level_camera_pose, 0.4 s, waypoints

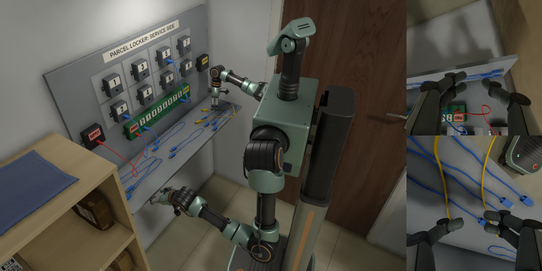R 12 973 1485, -15 98 -13, 5 -12 -99, 31, tips 0 -26 130, 12 23 131, -12 23 131. L -244 972 809, -57 59 57, -77 -14 -63, 26, tips 0 22 145, 12 -22 147, -12 -21 146. Base. Camera 1849, -3 62 78, 100 5 0
R503743621485598487505488401031t500500500i500500500m500500500 L439743452443559557423486437026t500500500i500500500m500500500 B500500500

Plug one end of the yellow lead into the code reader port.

R493748635475597498506500400030t500502500
